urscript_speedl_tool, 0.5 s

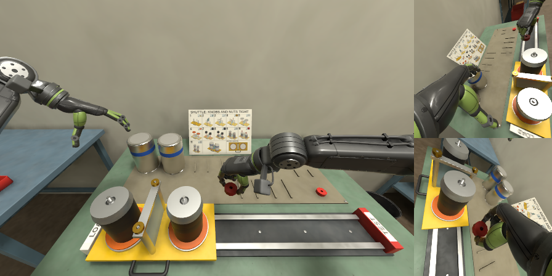R 79 388 281, 0 100 1, -83 -1 56, 22, tips 15 21 124, 15 72 125, 7 45 63, -10 43 56, -22 42 51. L -331 251 369, 15 97 -19, -77 -1 -64, 96, tips 15 24 116, 21 -118 116, 4 -119 118, -13 -119 114, -28 -116 94. Base. Head 0 34. Camera 621, 0 57 82, 100 0 0

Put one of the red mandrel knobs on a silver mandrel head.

speedl(in_tool([0.165, 0.143, -0.089, 0.00, 0.01, -0.35]), a=5) # right
rq_move(235) # right
set_thumb([0.000, 0.000, 0.000]) # right
set_index([0.000, 0.000, 0.000]) # right
set_middle([0.000, 0.000, 0.000]) # right
set_ring([0.000, 0.000, 0.000]) # right
set_little([0.000, 0.000, 0.000]) # right
speedl(in_tool([-0.001, 0.001, 0.000, 0.00, 0.00, 0.00]), a=5) # left
rq_move(0) # left
set_thumb([0.000, 0.000, 0.000]) # left
set_index([0.000, 0.000, 0.000]) # left
set_middle([0.000, 0.000, 0.000]) # left
set_ring([0.000, 0.000, 0.000]) # left
set_little([0.000, 0.000, 0.000]) # left
set_base([0.000, 0.000, 0.000])
set_head([0.00, 0.00])
